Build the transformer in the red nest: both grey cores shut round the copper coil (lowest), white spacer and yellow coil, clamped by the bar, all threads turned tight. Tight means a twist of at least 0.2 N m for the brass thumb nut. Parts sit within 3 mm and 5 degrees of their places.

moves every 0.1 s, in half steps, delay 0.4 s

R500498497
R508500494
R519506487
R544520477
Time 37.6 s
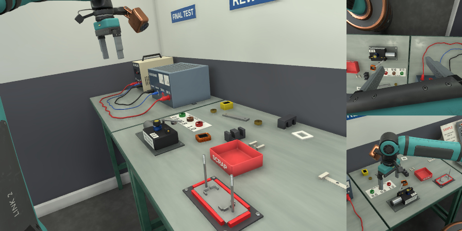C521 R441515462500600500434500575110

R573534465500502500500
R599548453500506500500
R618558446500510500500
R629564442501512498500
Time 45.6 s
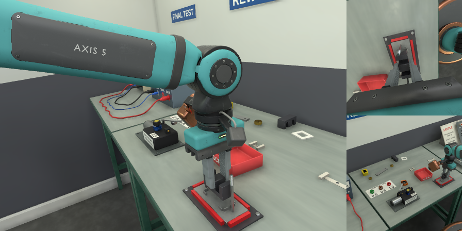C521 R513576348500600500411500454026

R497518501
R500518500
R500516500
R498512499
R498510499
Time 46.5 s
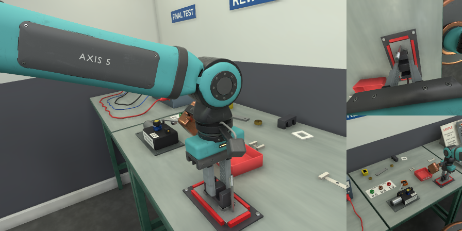C521 R513581348500600500411500454026

hold
hold
hold
hold
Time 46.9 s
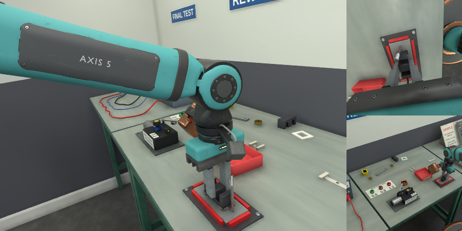C521 R512582348500600500411500454026

hold
R498484499
R498464499
R498430499
R499404502
R499390511
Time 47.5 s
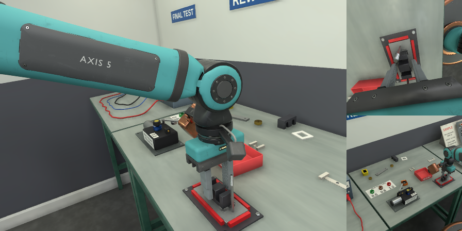C521 R512582348500600500411500454039

R499396529500500500529
R499424563500504500500
R500456597500506500500
R501492626500512500500
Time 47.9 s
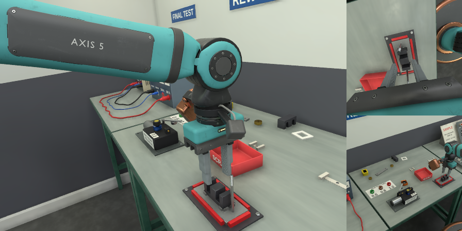C521 R513570348500600500411500454039

R500514645500514500500
R501528656502518501500
R501532660502518501500
R500534660503518499500
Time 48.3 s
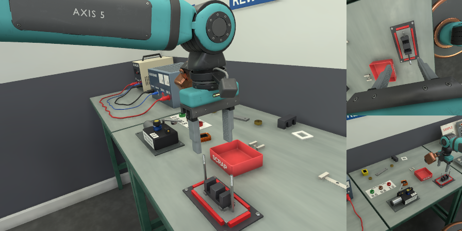C521 R513558359500600500410500456068

R499534658503518499500
R500536655503518499500
R500540647502516501500
R501544632502512501500
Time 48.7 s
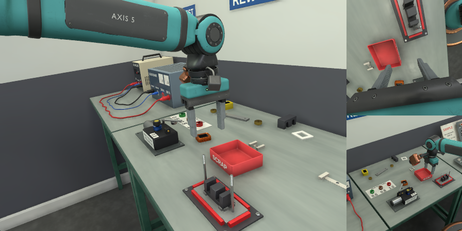C521 R513563385500600499406499466068

R501548612502510501500
R500552582
R499552555
R499542531
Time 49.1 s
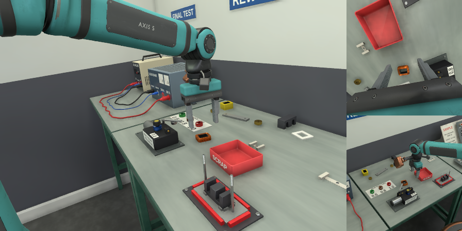C521 R514569411500600499403500475068

R499530512
R500516502
hold
hold
